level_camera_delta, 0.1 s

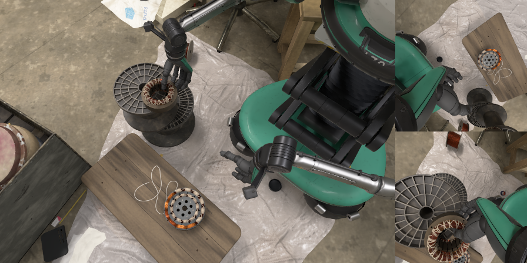R -114 815 565, -38 76 -53, 45 65 61, 33, tips 17 25 124, 21 73 125, 3 74 125, -12 66 121, -28 69 109. L 81 761 262, -65 58 49, -46 -82 35, 72, tips 15 -3 124, 21 -90 126, 3 -90 126, -13 -91 122, -28 -92 108. Camera 1181, -1 90 43, 100 2 0

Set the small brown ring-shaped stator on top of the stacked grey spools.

R492497508499500501485t499523493i499477493m501485494r500497499l500500500 L500500500500500500501t500500500i500500500m500500500r500500500l500500500
